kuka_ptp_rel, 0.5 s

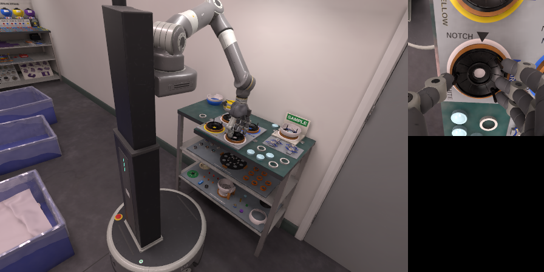R joints -31 72 -49 127 86 54 -119, 419 -116 58, 0 -1 -100, 98 20 0, 64, tips 0 -47 176, 30 46 178, 0 41 177, -30 45 178. Torso joints 929. Base. Camera -406 -824 674, 55 65 -53, 79 -60 9

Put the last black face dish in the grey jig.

PTP_REL {A1 0.04, A2 0.17, A3 0.15, A4 -0.19, A5 0.21, A6 -0.08, A7 -0.46}
GRIP(63.1)
SET_thumb({thumb_x 0.0, thumb_y -5.3, thumb_z 0.8})
SET_index({index_x 0.0, index_y 4.6, index_z 0.5})
SET_ring({ring_x 0.0, ring_y 4.1, ring_z 0.7})
